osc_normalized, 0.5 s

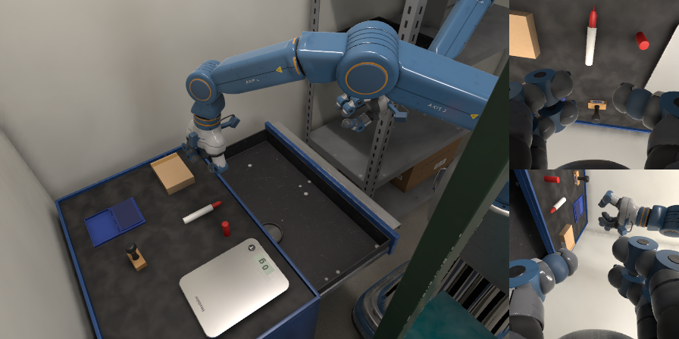R 362 295 376, 24 93 -27, 6 27 96, 27, tips 0 -25 114, 15 24 116, -15 24 116. L 490 627 310, 7 16 -98, -98 -16 -9, 29, tips 0 27 108, 15 -25 109, -15 -25 109. Camera -116 837 902, 61 -35 -71, -54 -84 -6

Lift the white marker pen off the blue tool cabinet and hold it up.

[-0.019, 0.067, -0.013, 0.104, -0.016, -0.020, 0.41, 0.000, -0.022, 0.011, 0.000, 0.019, 0.006, 0.000, 0.019, 0.006, 0.073, 0.071, -0.071, 0.023, 0.011, -0.226, 0.47, 0.000, 0.000, 0.000, 0.000, 0.000, 0.000, 0.000, 0.000, 0.000]
